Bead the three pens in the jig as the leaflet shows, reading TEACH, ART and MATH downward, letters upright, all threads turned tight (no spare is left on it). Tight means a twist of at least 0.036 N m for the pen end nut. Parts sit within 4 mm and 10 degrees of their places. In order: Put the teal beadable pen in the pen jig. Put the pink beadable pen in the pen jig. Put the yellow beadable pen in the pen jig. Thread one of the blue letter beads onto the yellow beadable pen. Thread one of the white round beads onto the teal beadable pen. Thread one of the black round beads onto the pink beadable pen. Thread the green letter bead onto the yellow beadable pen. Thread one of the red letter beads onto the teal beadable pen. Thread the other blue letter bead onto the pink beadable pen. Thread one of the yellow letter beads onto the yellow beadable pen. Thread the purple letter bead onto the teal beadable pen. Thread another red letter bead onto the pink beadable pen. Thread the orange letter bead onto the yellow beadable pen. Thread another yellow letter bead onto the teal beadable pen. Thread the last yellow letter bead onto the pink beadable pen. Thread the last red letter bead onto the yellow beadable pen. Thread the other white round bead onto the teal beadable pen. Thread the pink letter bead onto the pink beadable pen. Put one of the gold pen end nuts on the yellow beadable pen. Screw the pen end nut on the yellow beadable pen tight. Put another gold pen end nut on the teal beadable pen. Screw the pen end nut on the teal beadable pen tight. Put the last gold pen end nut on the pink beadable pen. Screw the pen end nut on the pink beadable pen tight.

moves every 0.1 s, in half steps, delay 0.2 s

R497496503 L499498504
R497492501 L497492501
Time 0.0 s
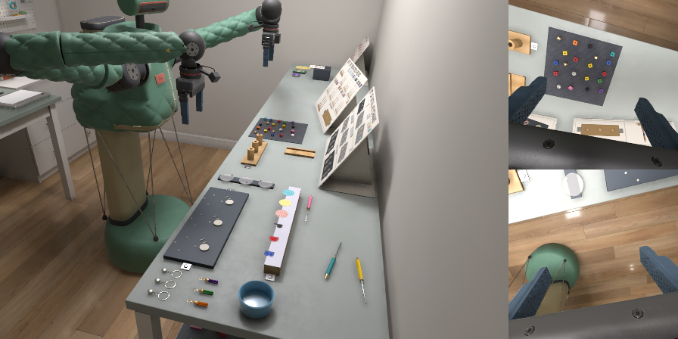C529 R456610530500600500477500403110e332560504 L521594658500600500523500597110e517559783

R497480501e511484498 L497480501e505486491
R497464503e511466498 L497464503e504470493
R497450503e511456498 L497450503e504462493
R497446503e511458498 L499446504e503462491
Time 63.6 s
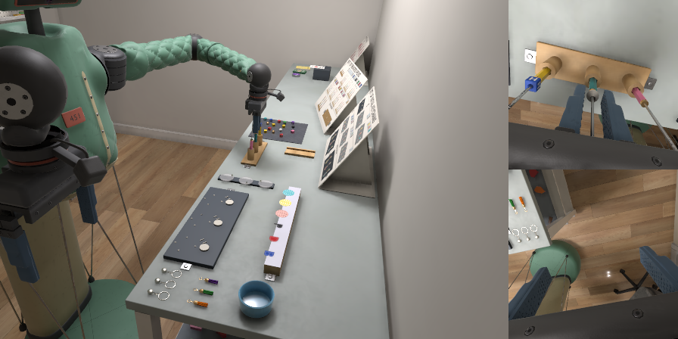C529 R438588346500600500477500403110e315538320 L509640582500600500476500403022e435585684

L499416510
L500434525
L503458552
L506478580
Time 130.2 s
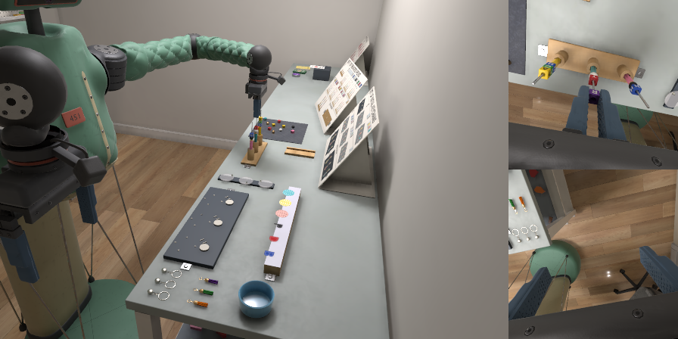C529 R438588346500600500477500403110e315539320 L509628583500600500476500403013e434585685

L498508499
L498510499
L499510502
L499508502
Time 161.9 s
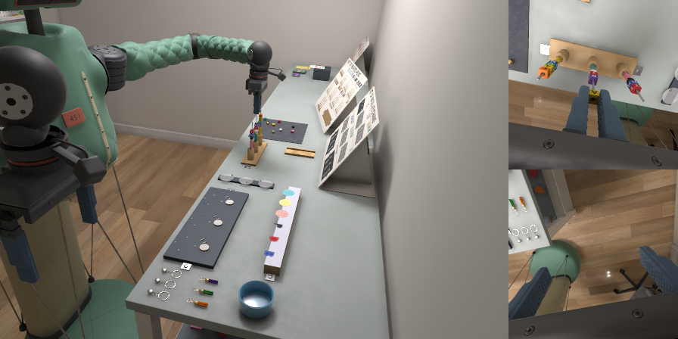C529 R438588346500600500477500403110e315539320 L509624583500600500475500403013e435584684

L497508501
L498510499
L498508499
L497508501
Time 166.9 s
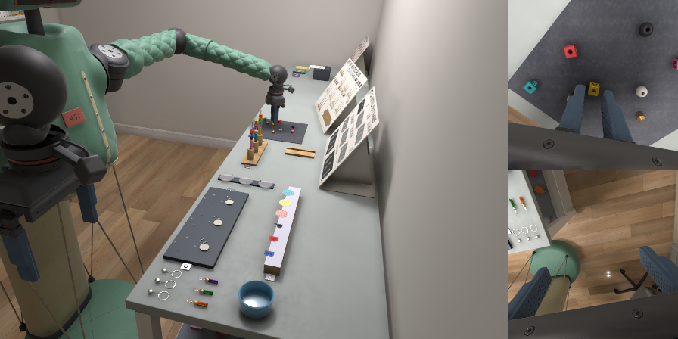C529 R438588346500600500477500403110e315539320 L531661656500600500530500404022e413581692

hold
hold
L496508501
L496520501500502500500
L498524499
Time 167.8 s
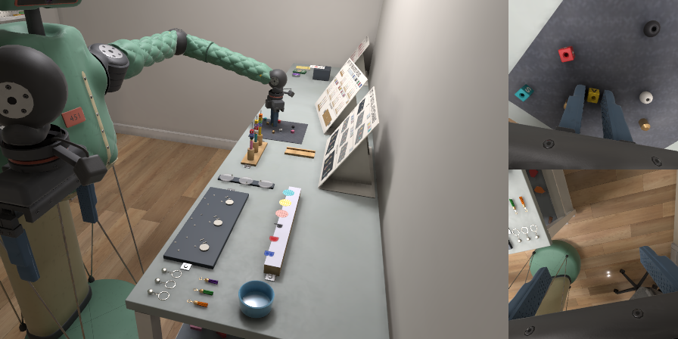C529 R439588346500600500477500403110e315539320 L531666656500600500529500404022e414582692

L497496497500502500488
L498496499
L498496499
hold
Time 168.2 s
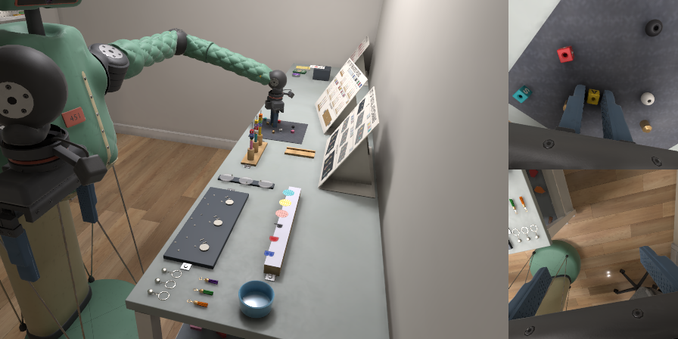C529 R438588346500600500477500403110e315539320 L531666656500600500528500404022e414582692

hold
hold
L498492499501500498497
L497476497501500498497
L495454490500500500497
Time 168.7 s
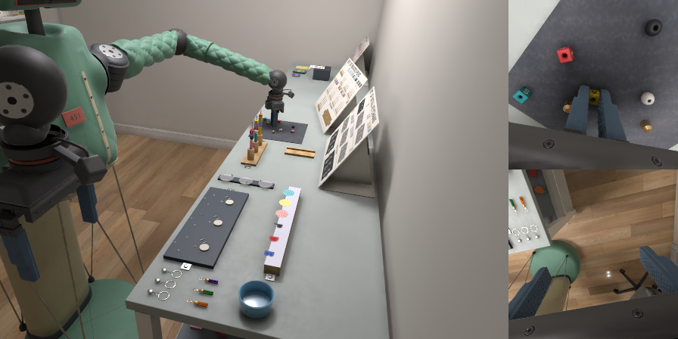C529 R438588346500600500477500403110e315539320 L531666656500600500528500404013e414582692

L488434466500502500505
L481426445500504500500
L478420429500508500500
L474422421500512500500
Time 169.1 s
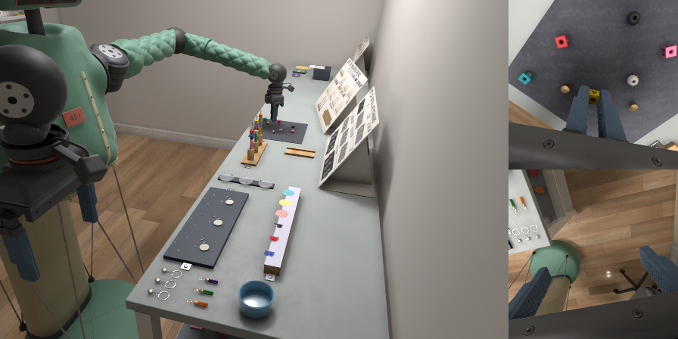C529 R438588347500600500477500403110e315539320 L529654649500600500526500404013e412580693

L473428417499516502500
L473430413499518502500
L473436413500520500500
L472440410500522500500
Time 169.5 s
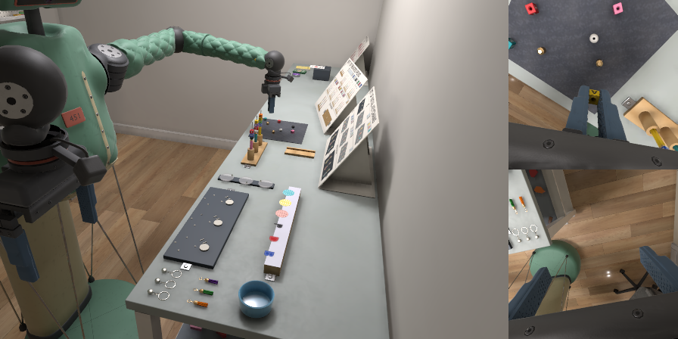C529 R438588346500600500477500403110e315539320 L524639631500600500515500401013e413580692

L471442406499522502500
L470446403499522502500
L470450403498524499500
L468456402498522499500
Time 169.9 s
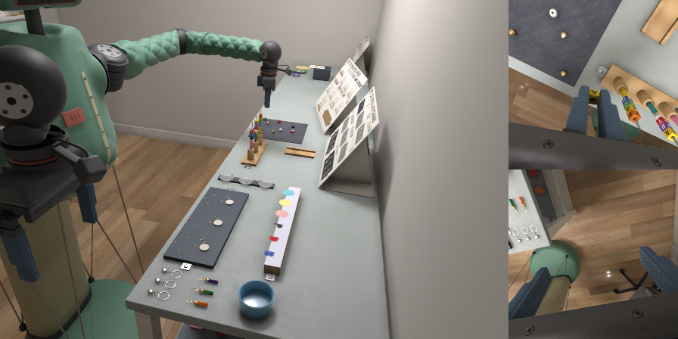C529 R438588346500600500477500403110e315539320 L518626611500600501499501400013e420582690

Re509498499 L468462400499520502500e566514474
L467468398499518502500
L468476396500516500500
L468484396500514500500
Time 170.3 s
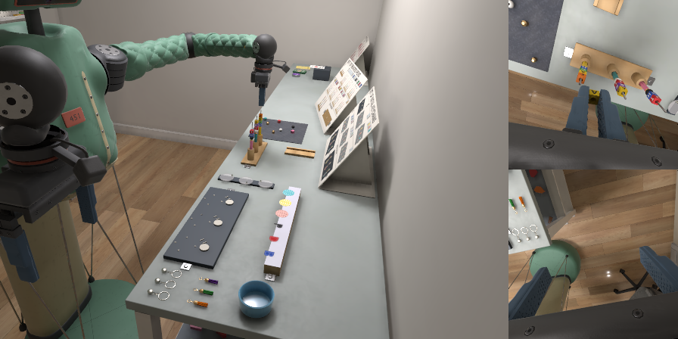C529 R438588346500600500477500403110e315538320 L513619592500600500485500401013e429584687

L469494405500510500500
L473506419
L481520449
L491526478
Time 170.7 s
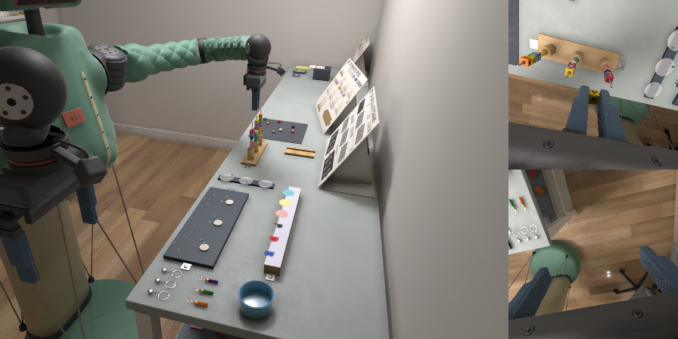C529 R439588346500600500477500403110e315538320 L506617571500600501476501403013e445588679

L496518494
L497504501498502499500
hold
hold
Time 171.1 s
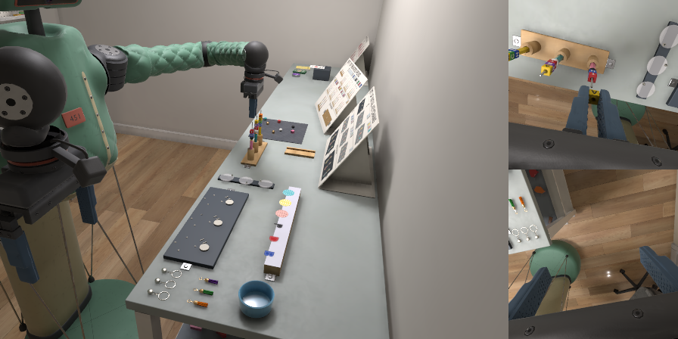C529 R438588346500600500477500403110e315539320 L504621565500600500476500403013e449590676

hold
hold
L499500504
hold
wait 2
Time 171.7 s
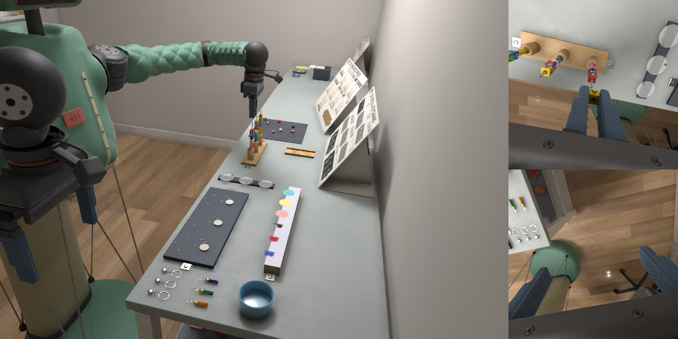C529 R438588346500600500477500403110e315539320 L505621565500600500475500403013e449590676

L499500504
L499506504
L497508503
L497510503499498502500
L499510504
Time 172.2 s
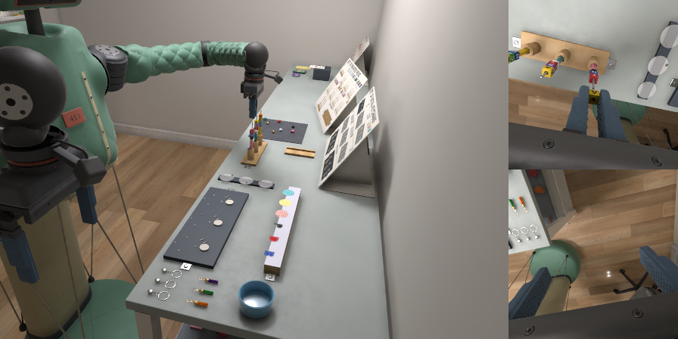C529 R438588346500600500477500403110e315539320 L505622566500600500475500403013e449590677

L499510502500500500500
L497508501
L497508501
L497508501
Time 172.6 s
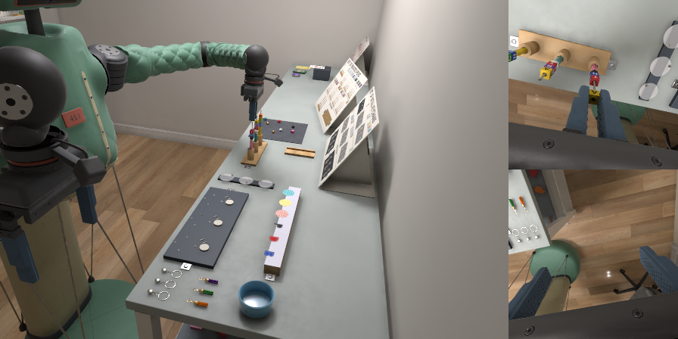C529 R438588346500600500477500403110e315539320 L505625566500600500476500403013e448591677

L497508501
L497508501
L499510502
L499510502
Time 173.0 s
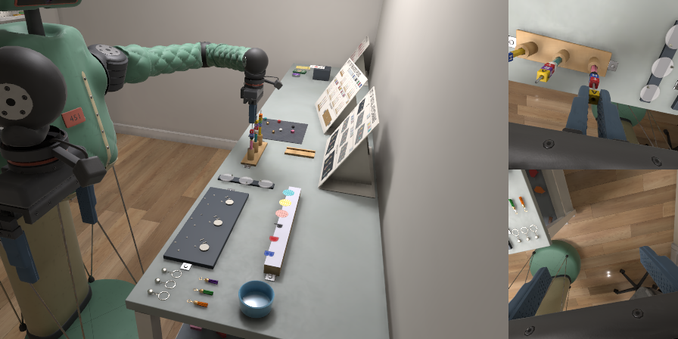C529 R438588346500600500477500403110e315539320 L504627566500600500476500403013e448591677

L497510501
L497508501
L497508501
L498508499e505500498
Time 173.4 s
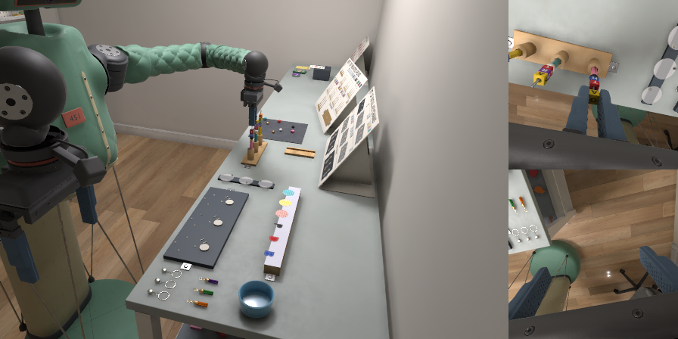C529 R438588346500600500477500403110e315539320 L504630566500600500476500403013e447592677

L498508499e505500498
L497508501e506504496
L497510503e503504499
L499506502
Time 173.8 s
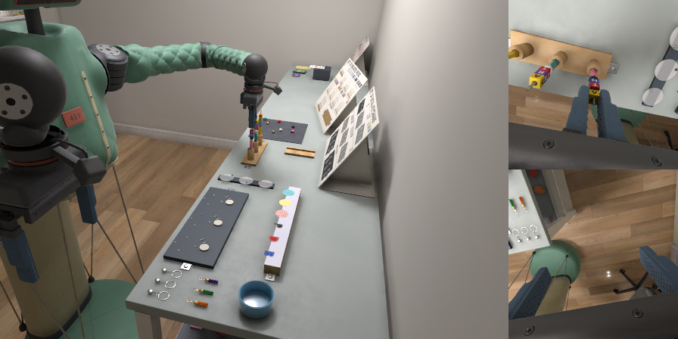C529 R438588346500600500477500403110e315538320 L504632566500600500476500403013e447592677

L499502502
hold
hold
hold
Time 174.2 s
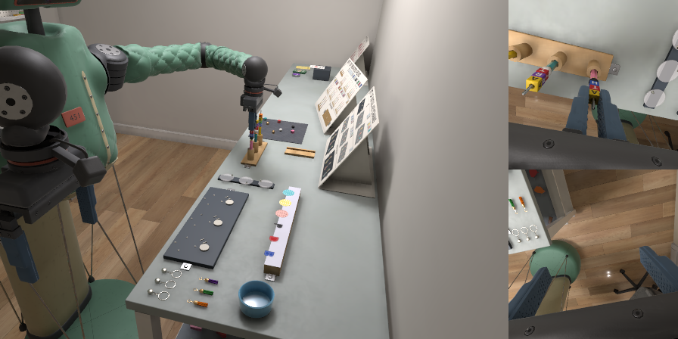C529 R438588346500600500477500403110e315538320 L504634566500600500476500403013e447592677

L497496501500500500510
L497496501500500500509
hold
hold
hold
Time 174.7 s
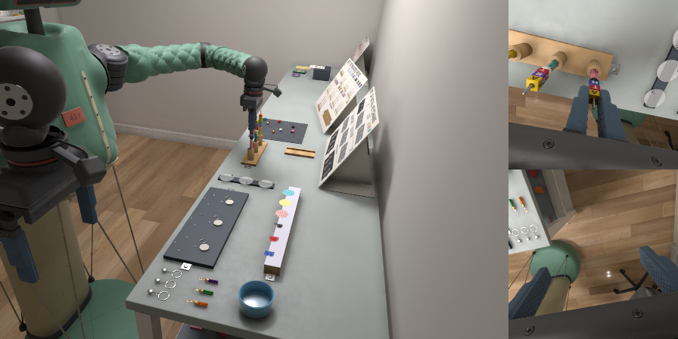C529 R438588346500600500477500403110e315538320 L504634566500600500476500403022e447592677

hold
L499486502
L499466502
L501440504
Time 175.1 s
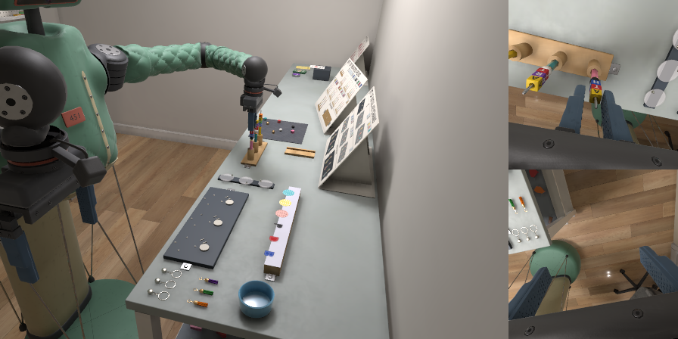C529 R438588346500600500477500403110e315538320 L504634566499600500476500403022e447592677

L501418511
L508418532500504500500
L517438561500506500500
L524464584500508500500
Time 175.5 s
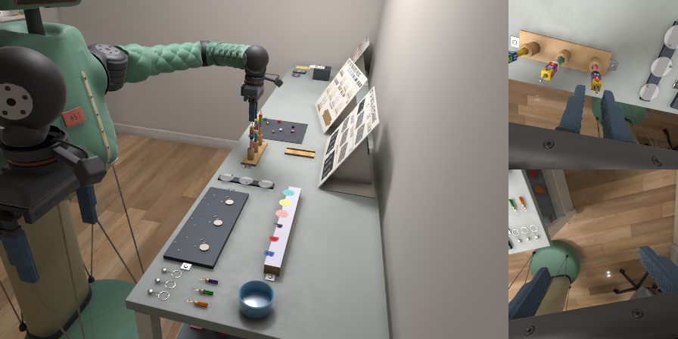C529 R438588346500600500477500403110e315538320 L505622567500600500476500403022e448590677

L530490599500510500500
L533510602500514500500
L533520602500516500500
L532528600500518500500
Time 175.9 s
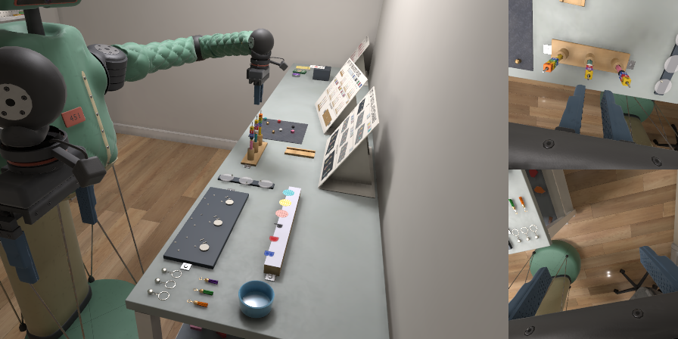C529 R438588346500600500477500403110e315538320 L510614583500600500470500405022e437585683

L530532597501520498500
L531536595501520498500
L530538593501520498500
L529542594501522498500
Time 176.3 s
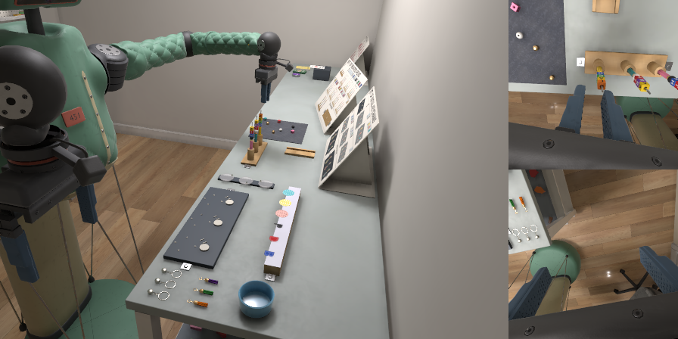C529 R438588346500600500477500403110e315538320 L519621608500600500455499411022e422582689

L529544594501522498500
L528546590500520500500
L530548591502520501500
L528550590503520499500
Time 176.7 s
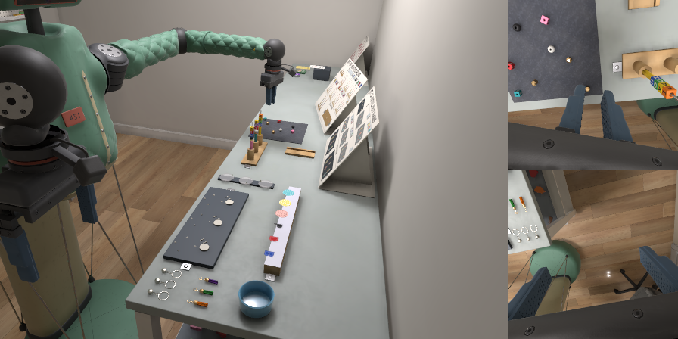C529 R438588346500600500477500403110e315538320 L525631628500600499442499419022e416580692

L527550589501518498500
L527552589501514498500
L527552583501512498500
L526554579500510500500
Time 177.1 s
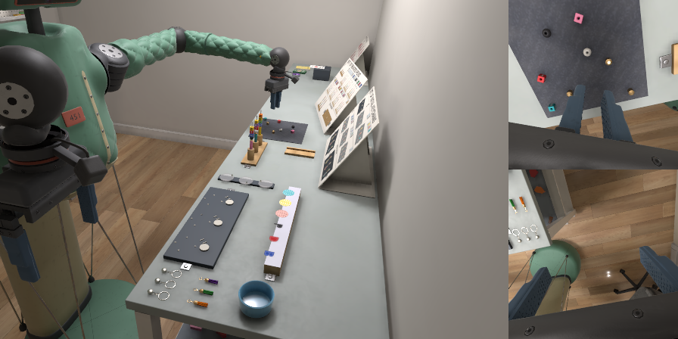C529 R439588346500600500477500403110e315538320 L531641646499600500432499427022e414579692

L525556574500506500500
L519552557501504498500
L508542532
L502526511
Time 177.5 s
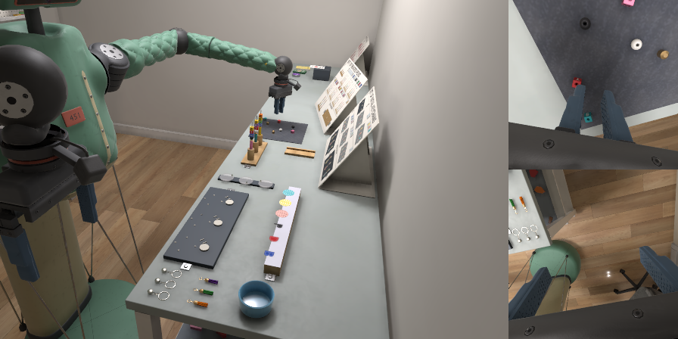C529 R438588346500600500477500403110e315538320 L537654664499600499426499432022e416581692

L499508502
hold
L497496497
hold
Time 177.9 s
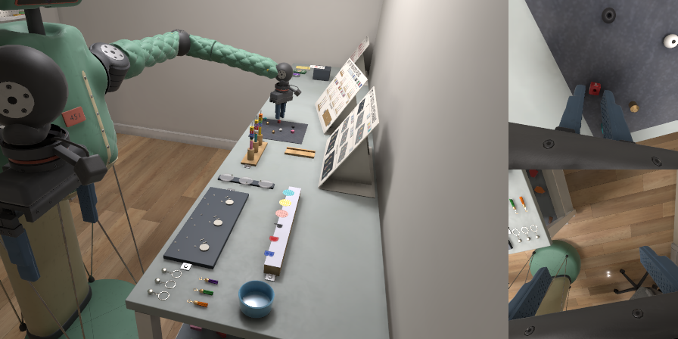C529 R438588347500600500477500403110e315538320 L539661668500600500426500433022e417582691

hold
hold
L497494497
L498494495
hold
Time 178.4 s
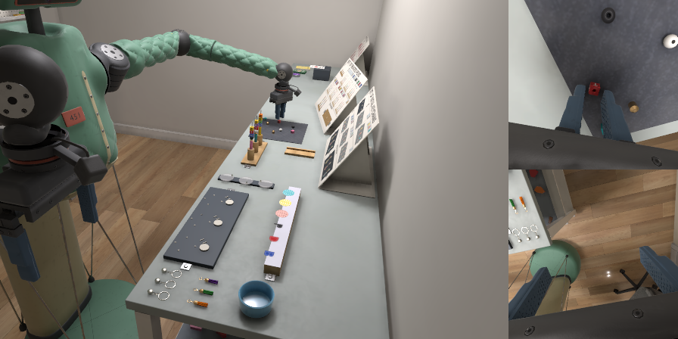C529 R439588347500600500477500403110e315538320 L539661668500600500426500433022e417582691

hold
hold
L496506499500508500500
L496516499500514500500
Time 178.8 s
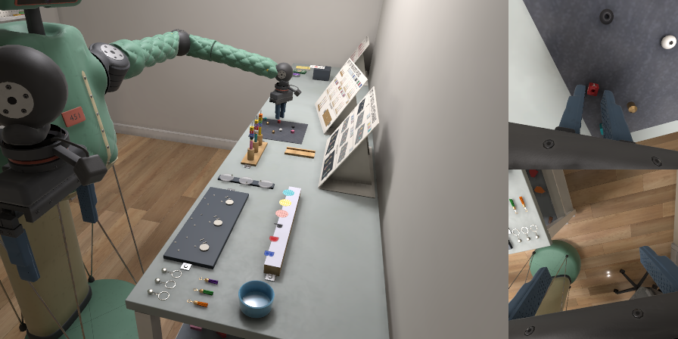C529 R438588347500600500477500403110e315538320 L539661668500600500426500433022e417582691

L498522499502510501500
L498520499
L498510499501502498500
L498500499
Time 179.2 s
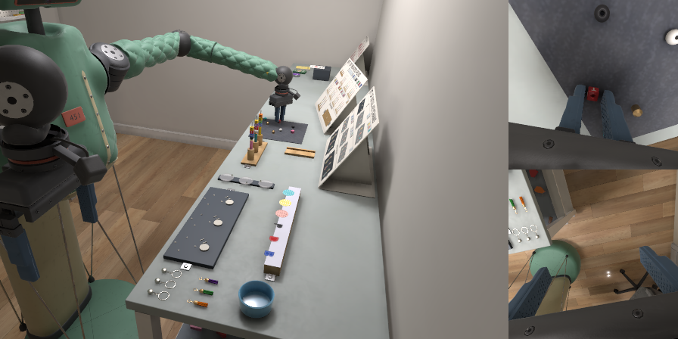C529 R439588347500600500477500403110e315538320 L539666668499600500421500438022e418583691

L496496499500500500500
L497494497500500500487
hold
L498496499
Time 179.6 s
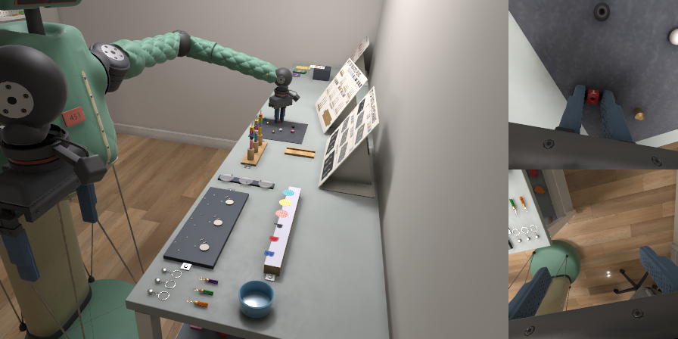C529 R438588347500600500477500403110e315538320 L539666668500600500421500439022e417583691

hold
L498494499
L499478497
L496460492500498500505
L487446470500496500500
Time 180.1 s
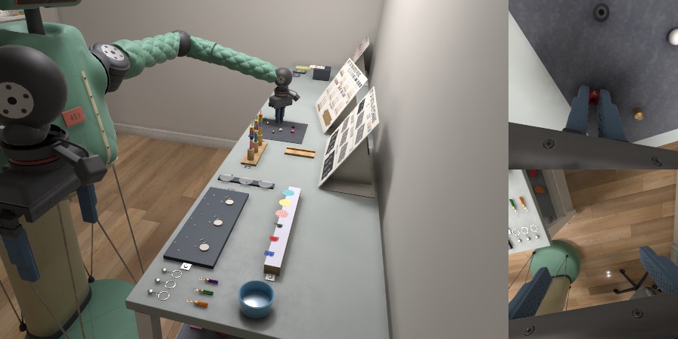C529 R439588347500600500477500403110e315538320 L539666668500600500421500439013e417583691

L478438448500494500500
L473436432500488500500
L469438424500482500500
L468440419500476500500
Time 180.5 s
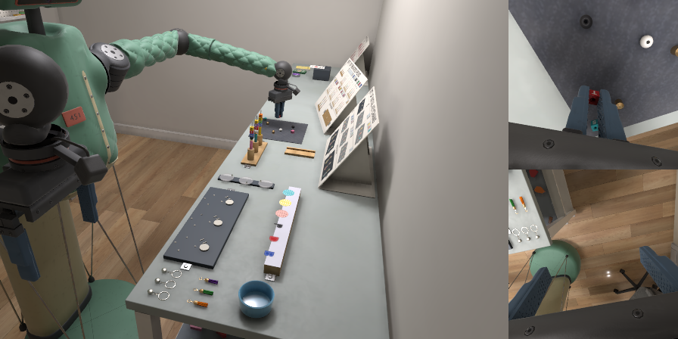C529 R438588347500600500477500403110e315538320 L537656662500600500423500436013e415581692

L468440419499472502500e506506500
L467442417497468501500e511508499
L467442417498468499500e513508498
L465442416500468500500
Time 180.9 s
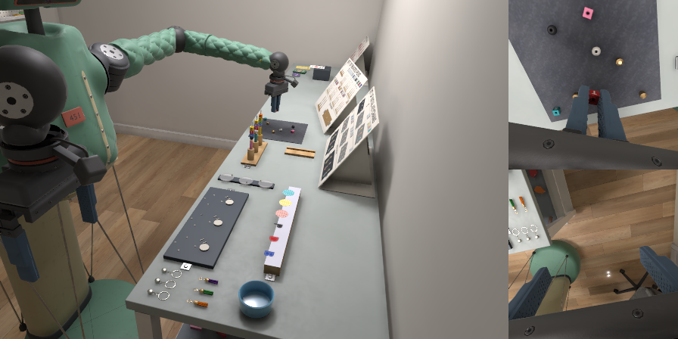C529 R438588346500600500477500403110e315539320 L529642643500600501437501422013e413580692

L466444414500468500500
L468448415499470502500
L468448415499472502500
L467452417500476500500
